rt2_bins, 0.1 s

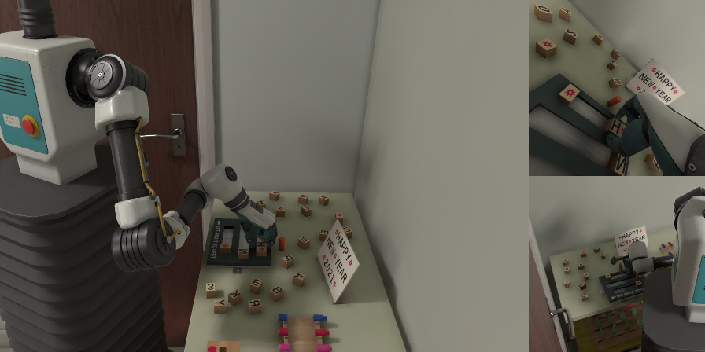R 228 -410 852, -7 -4 -100, 45 -89 0, 17, tips 15 25 124, 15 70 125, 6 45 63, -10 43 56, -22 42 51. Base. Camera -671 -852 1583, 80 39 -46, 45 -89 2

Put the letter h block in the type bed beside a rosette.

0 128 128 128 128 128 128 200 128 128 128 128 128 128 128 128 128 128 128 128 128 128 128 128 128 128
